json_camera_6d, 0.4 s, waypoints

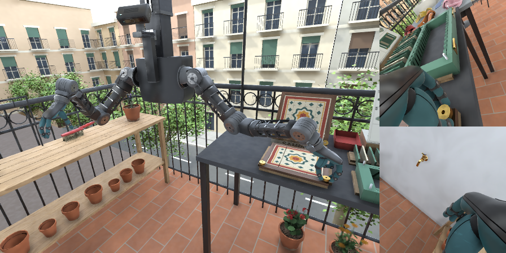R -624 22 918, 6 93 36, -46 35 -82, 96, tips 15 -12 123, 21 106 124, 4 106 125, -13 107 122. L 534 200 752, 6 93 37, -98 -2 20, 20, tips 16 -30 124, 24 -65 125, 6 -65 125, -10 -41 65. Base. Camera 533, -6 -93 -36
{"right": {"position": [-0.624, 0.022, 0.918], "rotation": [0.885, 0.122, -0.449, -0.461, 0.349, -0.816], "gripper": 0.096, "thumb": [0.015, -0.012, 0.123], "index": [0.021, 0.106, 0.124], "middle": [0.004, 0.106, 0.125], "ring": [-0.013, 0.107, 0.122]}, "left": {"position": [0.534, 0.200, 0.752], "rotation": [-0.190, 0.375, -0.907, -0.980, -0.020, 0.196], "gripper": 0.020, "thumb": [0.016, -0.030, 0.124], "index": [0.024, -0.065, 0.125], "middle": [0.006, -0.065, 0.125], "ring": [-0.010, -0.041, 0.065]}, "base": [0.000, 0.000, 0.000]}

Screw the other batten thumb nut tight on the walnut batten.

{"right": {"position": [-0.625, 0.022, 0.917], "rotation": [0.885, 0.123, -0.448, -0.462, 0.348, -0.816], "gripper": 0.096, "thumb": [0.015, -0.012, 0.123], "index": [0.021, 0.106, 0.124], "middle": [0.004, 0.106, 0.125], "ring": [-0.013, 0.107, 0.122]}, "left": {"position": [0.533, 0.199, 0.755], "rotation": [-0.901, 0.210, -0.380, -0.430, -0.311, 0.848], "gripper": 0.004, "thumb": [0.016, -0.041, 0.121], "index": [0.023, -0.057, 0.124], "middle": [0.006, -0.058, 0.123], "ring": [-0.010, -0.041, 0.061]}, "base": [0.000, 0.000, 0.000]}
